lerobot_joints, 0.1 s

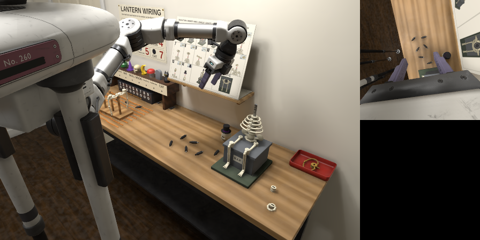R joints -2 118 95 83 72 113 -144, 677 -275 1117, 9 43 -90, 92 -38 -9, 68. Torso joints 661. Base. Camera -223 -500 1482, 81 31 -50, 35 -94 -2
{"j1.pos": -2.4, "j2.pos": 118.2, "j3.pos": 95.0, "j4.pos": 83.4, "j5.pos": 72.0, "j6.pos": 112.6, "j7.pos": -143.7, "grip.pos": 62, "t1.pos": 661.5, "forward.pos": 0.0, "left.pos": 0.0, "turn_left.pos": 0.0}

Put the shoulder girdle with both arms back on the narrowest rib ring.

{"j1.pos": -3.6, "j2.pos": 118.2, "j3.pos": 94.9, "j4.pos": 84.4, "j5.pos": 72.1, "j6.pos": 112.2, "j7.pos": -143.5, "grip.pos": 28, "t1.pos": 661.5, "forward.pos": 0.0, "left.pos": 0.0, "turn_left.pos": 0.0}
